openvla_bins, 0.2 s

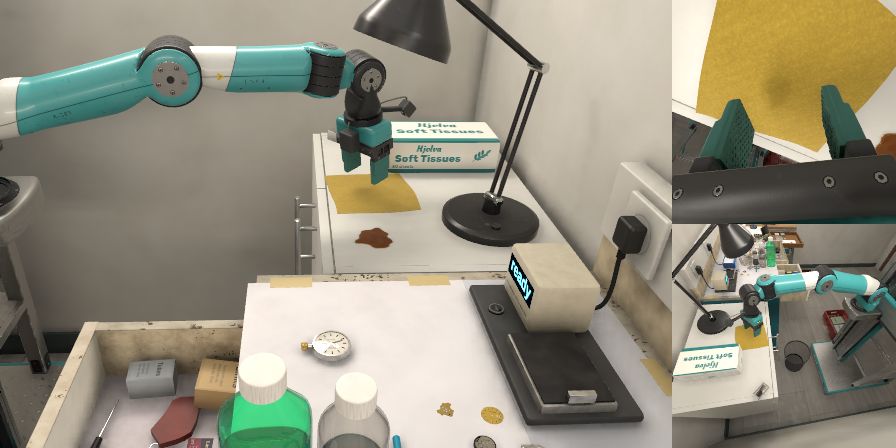R 56 -104 1102, 7 81 59, 69 38 -61, 60. Camera 1318, 3 -86 -51

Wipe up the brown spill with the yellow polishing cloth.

128 128 128 128 128 128 162
